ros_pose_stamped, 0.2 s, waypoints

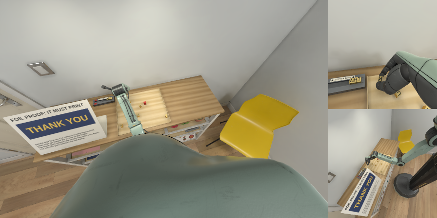R 752 113 80, 20 43 -88, 82 -56 -9, 7, tips 19 36 149, 21 70 151, 8 53 78, -13 51 69. Base. Camera 94 -24 791, 49 -18 -85, -35 -94 0
pose: {position: {x: 0.7516, y: 0.1127, z: 0.0803}, orientation: {x: -0.862, y: -0.445, z: -0.190, w: 0.149}}
gripper: {position: 0.0068}
thumb: {thumb_x: 0.0194, thumb_y: 0.0357, thumb_z: 0.1487}
index: {index_x: 0.0213, index_y: 0.0702, index_z: 0.1507}
middle: {middle_x: 0.0082, middle_y: 0.0531, middle_z: 0.0785}
ring: {ring_x: -0.0132, ring_y: 0.0505, ring_z: 0.0691}
base: {forward: 0.0000, left: 0.0000, turn_left: 0.000}

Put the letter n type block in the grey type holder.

pose: {position: {x: 0.7657, y: 0.1521, z: 0.0797}, orientation: {x: -0.825, y: -0.508, z: -0.174, w: 0.174}}
gripper: {position: 0.0000}
thumb: {thumb_x: 0.0204, thumb_y: 0.0441, thumb_z: 0.1470}
index: {index_x: 0.0225, index_y: 0.0621, index_z: 0.1485}
middle: {middle_x: 0.0081, middle_y: 0.0529, middle_z: 0.0791}
ring: {ring_x: -0.0132, ring_y: 0.0502, ring_z: 0.0696}
